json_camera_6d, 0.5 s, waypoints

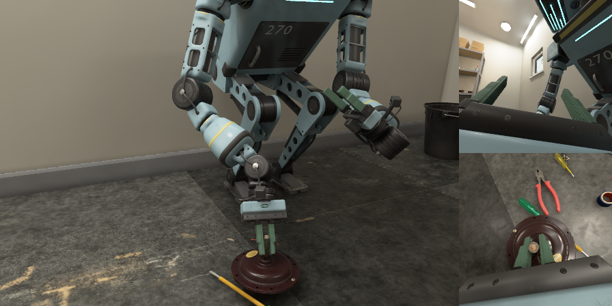R 94 243 892, 7 95 -29, -99 4 -12, 16. L 278 -159 931, -76 -64 -12, -3 -16 99, 110. Camera 624, 0 -95 -32
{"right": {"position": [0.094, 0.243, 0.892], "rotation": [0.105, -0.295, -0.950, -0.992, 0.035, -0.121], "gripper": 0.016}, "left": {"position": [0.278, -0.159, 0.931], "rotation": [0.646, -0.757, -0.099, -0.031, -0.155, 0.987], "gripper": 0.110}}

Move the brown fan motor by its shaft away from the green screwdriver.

{"right": {"position": [0.096, 0.201, 0.876], "rotation": [0.103, -0.308, -0.946, -0.992, 0.040, -0.121], "gripper": 0.001}, "left": {"position": [0.278, -0.160, 0.931], "rotation": [0.647, -0.757, -0.098, -0.031, -0.154, 0.988], "gripper": 0.110}}
